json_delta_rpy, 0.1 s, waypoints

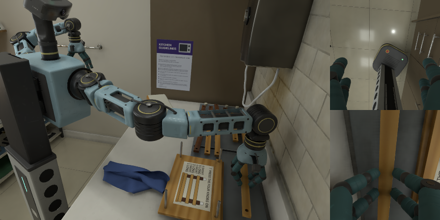R 228 -758 57, 0 0 -100, -42 91 0, 16, tips 19 -15 130, 19 18 131, -19 15 131, -19 -17 131. L 323 259 222, 0 0 -100, 48 -88 0, 112, tips 19 66 131, 19 -66 131, -19 -66 131, -19 66 131. Base. Camera -357 -864 563, 72 53 -45, 61 -80 2

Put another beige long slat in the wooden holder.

{"right": {"position": {"x": -11.4, "y": 19.7, "z": 50.0}, "rotation": {"roll": -0.2, "pitch": 0.3, "yaw": -0.3}, "grip": 0.02, "thumb": {"thumb_x": 0.0, "thumb_y": 12.9, "thumb_z": -5.0}, "index": {"index_x": 0.0, "index_y": -19.8, "index_z": -8.9}, "middle": {"middle_x": 0.0, "middle_y": -22.0, "middle_z": -10.0}, "ring": {"ring_x": 0.0, "ring_y": 22.9, "ring_z": -10.0}}, "left": {"position": {"x": -0.4, "y": 0.3, "z": 0.0}, "rotation": {"roll": -0.1, "pitch": 0.0, "yaw": 0.0}}, "base": {"forward": 0.0, "left": -0.1, "turn_left": 0.0}}
